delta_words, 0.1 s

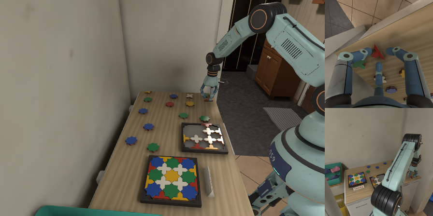R 293 549 1019, 0 100 0, -87 0 -49, 40, tips 0 -28 147, 24 14 147, -24 14 147. Base. Camera 591, -1 52 85, 100 1 0

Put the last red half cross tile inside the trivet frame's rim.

R left 1 down 11 away 2 tipaway 0 close 10t500506500i496497500m503498500 B500500500
